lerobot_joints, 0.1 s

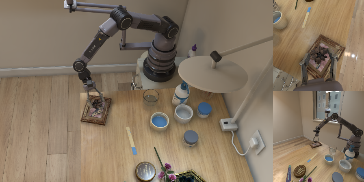R joints 61 54 80 -131 -59 -124, 366 -397 68, 55 34 -76, 52 -85 0, 53. Camera 1204 -399 1232, -60 14 -79, 12 99 8
{"j1.pos": 61.1, "j2.pos": 54.3, "j3.pos": 80.5, "j4.pos": -131.0, "j5.pos": -58.8, "j6.pos": -124.0, "grip.pos": 58}

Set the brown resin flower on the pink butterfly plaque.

{"j1.pos": 61.5, "j2.pos": 54.3, "j3.pos": 80.2, "j4.pos": -131.2, "j5.pos": -58.4, "j6.pos": -123.9, "grip.pos": 48}
